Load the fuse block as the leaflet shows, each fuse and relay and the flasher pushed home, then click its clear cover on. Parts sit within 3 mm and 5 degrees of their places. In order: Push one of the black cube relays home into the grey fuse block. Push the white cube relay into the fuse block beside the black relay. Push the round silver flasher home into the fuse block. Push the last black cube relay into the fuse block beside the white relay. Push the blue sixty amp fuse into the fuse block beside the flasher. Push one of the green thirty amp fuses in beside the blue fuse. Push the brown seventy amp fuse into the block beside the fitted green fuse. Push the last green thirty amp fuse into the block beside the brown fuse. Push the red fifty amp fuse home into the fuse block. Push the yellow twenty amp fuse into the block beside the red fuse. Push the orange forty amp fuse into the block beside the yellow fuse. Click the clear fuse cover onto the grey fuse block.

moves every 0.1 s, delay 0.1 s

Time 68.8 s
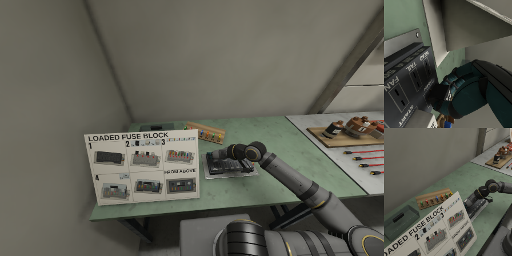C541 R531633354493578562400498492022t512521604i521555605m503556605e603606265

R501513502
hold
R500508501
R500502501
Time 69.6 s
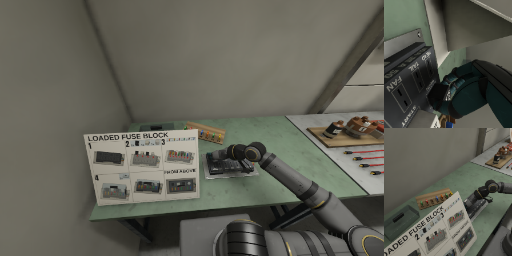C541 R531634353494579562400498492022t513521604i522555605m503556605e603606265

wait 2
Rt501519494i497488496m499493498
Rt500499500i500499500m499500500
Ri500501500m499501500
Rt500499500i501501500m500501500
Rt500499500i500502500m500502500
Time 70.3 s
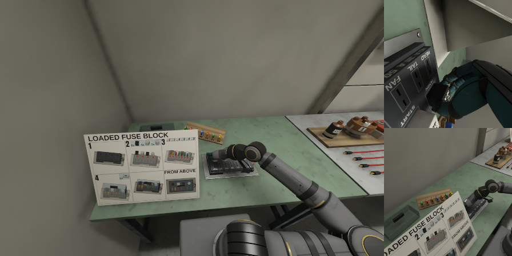C541 R531634353494578562400498492026t513519605i522557606m504558605e603606265

Rt500498500i500502500m500503500
Rt500495500i499506500m500506500
Rt500497500i497504500m500504500
Ri497503500m500501500
Rt500499500i497501500
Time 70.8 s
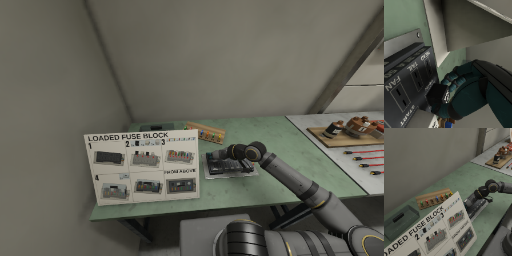C541 R531633353494578562400498492034t513516605i521562606m504563606e603606265

R500497501
R500491501
R499485501
R499479500t500501500
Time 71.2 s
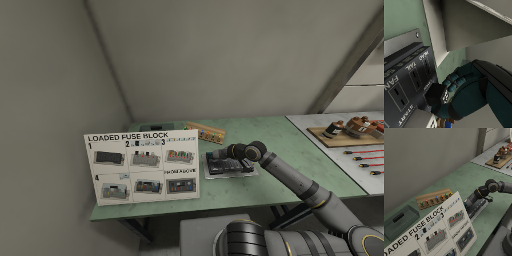C541 R531632353494578562400498492034t513516605i518563606m504562605e603606265

R499481500
R500488500
hold
hold
